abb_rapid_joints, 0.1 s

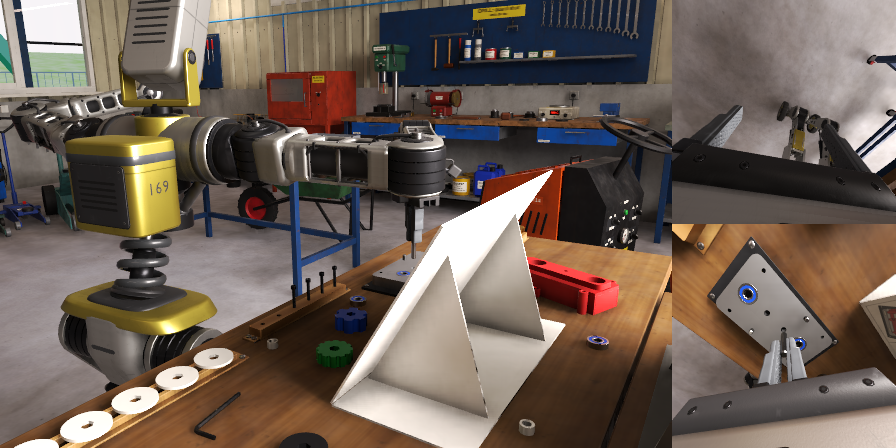R joints 103 97 -99 122 -90 94 -118, 302 -417 97, 0 0 -100, -60 -80 0, 9. L joints 123 79 -105 123 -75 102 -125, 330 329 186, 0 0 -100, 18 -98 0, 110. Torso joints 379. Base. Camera -753 -811 412, 85 47 -25, 48 -88 -2
T_ROB_R: MoveAbsJ [102.6,97.2,-98.9,122.0,-89.5,93.9,-118.0], vmax, fine, tool0;
T_ROB_R: g_MoveTo 8.7;
T_ROB_L: MoveAbsJ [123.4,79.4,-104.6,122.6,-74.9,101.8,-125.3], vmax, fine, tool0;
T_ROB_L: g_MoveTo 110.0;
Set_torso [379.0];
Set_base [0.0,0.0,0.0];

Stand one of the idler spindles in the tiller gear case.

T_ROB_R: MoveAbsJ [101.6,97.4,-99.7,122.1,-90.3,92.4,-118.1], vmax, fine, tool0;
T_ROB_R: g_MoveTo 0.0;
